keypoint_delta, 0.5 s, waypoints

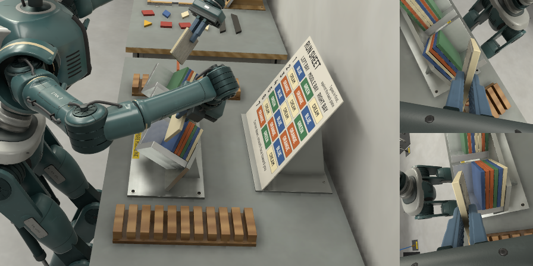R 8 719 1203, -38 74 55, 90 43 3, 9. L 21 728 1712, -51 71 -49, -78 -13 61, 9. Base. Camera 982, 4 54 84, 100 -7 0

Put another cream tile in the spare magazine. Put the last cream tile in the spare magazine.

R486559531498466531479463530 L451548462529465434518479467 B500499500
